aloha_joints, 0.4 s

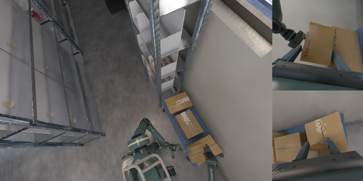R joints 82 27 -97 84 71 -52 62, 588 -50 209, 40 29 -87, 9 -95 -28, 56. L joints 19 33 -74 108 -74 -35 14, 417 -15 174, 81 -59 0, 0 0 -100, 104. Torso joints 163. Base. Camera 222 130 1619, -2 42 -91, 92 -36 -19
[0.326, 0.576, -1.285, 1.884, -1.298, -0.615, 0.247, 0.95, 1.436, 0.468, -1.687, 1.465, 1.234, -0.908, 1.086, 0.51, 0.163, 0.000, 0.000, 0.000]

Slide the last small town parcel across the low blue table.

[0.329, 0.576, -1.284, 1.881, -1.300, -0.614, 0.243, 0.58, 1.446, 0.506, -1.684, 1.568, 1.199, -0.940, 1.156, 0.51, 0.163, 0.000, 0.000, 0.000]
